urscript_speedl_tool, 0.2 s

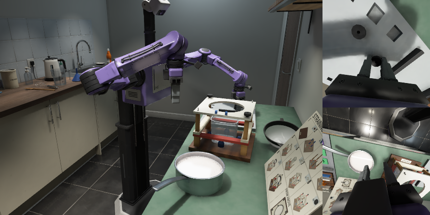R 50 276 913, 0 100 0, -4 0 100, 42. L 502 541 1533, 0 100 0, 18 0 -98, 28. Base. Camera 578, -1 32 95, 100 2 0

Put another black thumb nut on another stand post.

speedl(in_tool([0.000, 0.000, 0.000, 0.00, 0.00, 0.00]), a=5) # right
rq_move(142) # right
speedl(in_tool([-0.017, 0.049, -0.123, 0.01, 0.00, 0.09]), a=5) # left
rq_move(206) # left
set_base([0.000, 0.000, 0.00])
